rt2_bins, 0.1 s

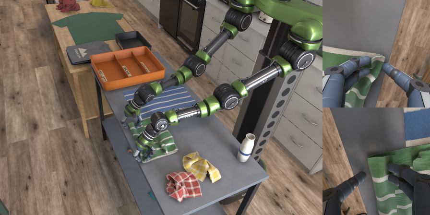R 804 -81 20, 7 0 -100, -99 10 -7, 39, tips 0 -27 144, 12 29 146, -12 29 146. L 828 154 18, 7 0 -100, 99 11 7, 22, tips 0 20 145, 12 -19 146, -12 -19 146. Base. Camera 1150 924 1083, -35 -67 -65, -90 42 5

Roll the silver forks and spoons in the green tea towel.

0 129 128 128 128 128 128 193 128 129 128 128 127 128 128 127 128 128 128 128 128 128 128 208 128 128 128 128 128 128 128 128 128 128 128 128
